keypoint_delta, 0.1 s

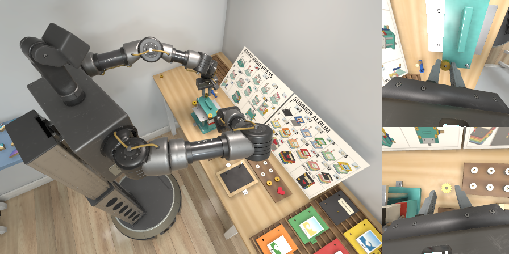R 199 956 586, 38 87 32, 65 0 -76, 46. L 58 880 792, 0 100 0, -96 0 -29, 23. Base. Camera 1027, -3 84 54, 100 4 0

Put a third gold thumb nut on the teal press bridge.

R500500500500500500500500500 L500499500487500494514500506 B500500500
